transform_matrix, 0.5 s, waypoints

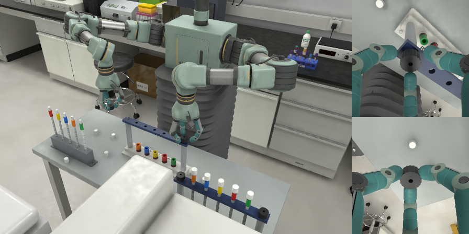R 429 -199 174, 0 0 -100, 56 -83 0, 21, tips 0 -19 146, 17 10 146, -15 8 146. L 468 175 188, 0 0 -100, 94 -35 0, 38, tips 0 27 147, 23 -14 147, -23 -13 147. Base. Camera 1181 557 831, -71 -42 -57, -51 86 1
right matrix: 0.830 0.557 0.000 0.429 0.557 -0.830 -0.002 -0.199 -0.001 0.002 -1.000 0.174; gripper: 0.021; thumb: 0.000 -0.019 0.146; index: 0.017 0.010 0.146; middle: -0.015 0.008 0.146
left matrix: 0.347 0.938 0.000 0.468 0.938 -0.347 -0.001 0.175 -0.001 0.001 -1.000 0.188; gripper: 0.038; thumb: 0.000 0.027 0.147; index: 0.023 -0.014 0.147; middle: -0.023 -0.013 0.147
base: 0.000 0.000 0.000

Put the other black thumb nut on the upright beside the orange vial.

right matrix: 0.550 0.835 -0.003 0.459 0.835 -0.550 -0.001 -0.108 -0.002 -0.002 -1.000 0.222; gripper: 0.006; thumb: 0.000 -0.013 0.144; index: 0.010 0.004 0.142; middle: -0.005 0.002 0.141
left matrix: 0.347 0.938 0.000 0.468 0.938 -0.347 -0.001 0.175 -0.001 0.000 -1.000 0.188; index: 0.024 -0.014 0.147; middle: -0.023 -0.014 0.147
